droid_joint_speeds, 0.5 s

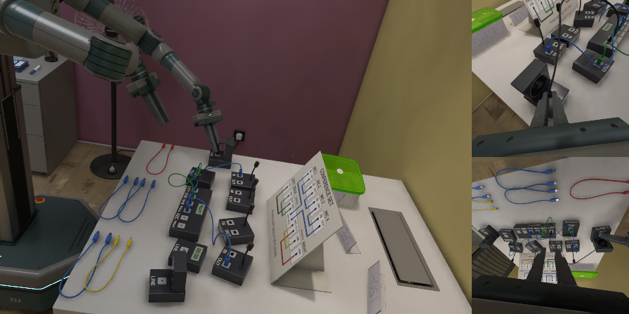R joints 85 30 -108 128 -137 96 -57, 572 -152 289, 56 -20 -80, 34 94 0, 24. L joints 56 23 -84 59 81 -30 -22, 778 91 63, 41 -48 -77, -76 -65 0, 10. Torso joints 822. Base. Camera 755 -1450 949, 6 86 -51, 99 2 15

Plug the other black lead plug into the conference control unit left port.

[0.00, 0.00, 0.00, 0.00, 0.00, 0.00, 0.00, 0.82, -0.01, -0.01, 0.01, -0.03, 0.03, 0.00, -0.04, 1.00, 0.000, 0.000, 0.000, 0.000]
